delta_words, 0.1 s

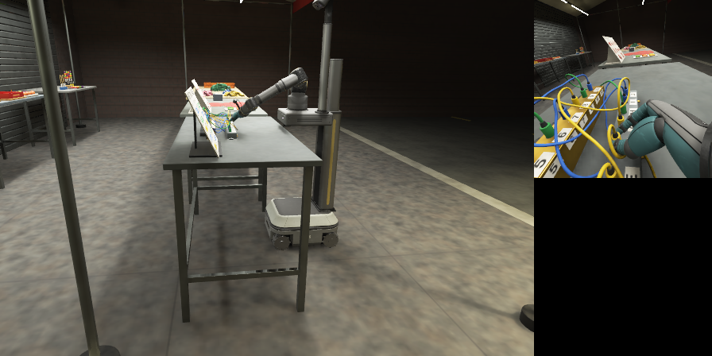R -227 324 2111, -77 64 1, 9 9 99, 2, tips 11 28 105, 15 48 106, 5 38 53. Base. Camera 1203, 1 31 95, 100 -2 0

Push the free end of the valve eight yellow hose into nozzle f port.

R right 0 tipaway 0 close 2t503516494i501485493m500500502 B500500500
